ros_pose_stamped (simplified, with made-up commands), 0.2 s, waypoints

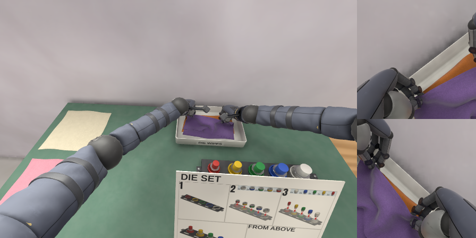R 663 -226 51, 12 10 -99, 98 17 13, 0, tips 15 45 122, 23 55 126, 4 52 124, -13 49 122, -27 50 109. L 697 -69 56, 10 -15 -98, -97 21 -13, 0, tips 16 -49 121, 25 -57 126, 4 -55 124, -11 -47 120, -27 -52 110. Base. Head 0 48. Camera 129 0 663, 67 0 -74, 0 -100 0
right_pose: {position: {x: 0.6633, y: -0.2260, z: 0.0513}, orientation: {x: 0.639, y: 0.765, z: 0.076, w: 0.013}}
right_gripper: {position: 0.0000}
right_thumb: {thumb_x: 0.0155, thumb_y: 0.0452, thumb_z: 0.1224}
right_index: {index_x: 0.0232, index_y: 0.0554, index_z: 0.1256}
right_middle: {middle_x: 0.0043, middle_y: 0.0524, middle_z: 0.1245}
right_ring: {ring_x: -0.0128, ring_y: 0.0489, ring_z: 0.1220}
right_little: {little_x: -0.0272, little_y: 0.0505, little_z: 0.1094}
left_pose: {position: {x: 0.6975, y: -0.0691, z: 0.0560}, orientation: {x: 0.621, y: -0.779, z: 0.090, w: 0.006}}
left_gripper: {position: 0.0000}
left_thumb: {thumb_x: 0.0164, thumb_y: -0.0486, thumb_z: 0.1212}
left_index: {index_x: 0.0251, index_y: -0.0572, index_z: 0.1262}
left_middle: {middle_x: 0.0042, middle_y: -0.0548, middle_z: 0.1244}
left_ring: {ring_x: -0.0115, ring_y: -0.0468, ring_z: 0.1197}
left_little: {little_x: -0.0274, little_y: -0.0524, little_z: 0.1095}
base: {forward: 0.0000, left: 0.0000, turn_left: 0.000}
head: {pan: 0.000, tilt: 0.839}

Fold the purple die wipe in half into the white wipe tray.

right_pose: {position: {x: 0.6594, y: -0.2261, z: 0.0581}, orientation: {x: 0.640, y: 0.765, z: 0.075, w: 0.010}}
right_thumb: {thumb_x: 0.0199, thumb_y: 0.0765, thumb_z: 0.1038}
right_index: {index_x: 0.0191, index_y: 0.0345, index_z: 0.1156}
right_middle: {middle_x: 0.0049, middle_y: 0.0422, middle_z: 0.1196}
right_ring: {ring_x: -0.0127, ring_y: 0.0496, ring_z: 0.1218}
right_little: {little_x: -0.0279, little_y: 0.0505, little_z: 0.1094}
left_pose: {position: {x: 0.6914, y: -0.0682, z: 0.0647}, orientation: {x: 0.625, y: -0.776, z: 0.084, w: 0.012}}
left_thumb: {thumb_x: 0.0202, thumb_y: -0.0759, thumb_z: 0.1033}
left_index: {index_x: 0.0191, index_y: -0.0347, index_z: 0.1156}
left_middle: {middle_x: 0.0042, middle_y: -0.0460, middle_z: 0.1202}
left_ring: {ring_x: -0.0115, ring_y: -0.0473, ring_z: 0.1199}
left_little: {little_x: -0.0273, little_y: -0.0524, little_z: 0.1095}
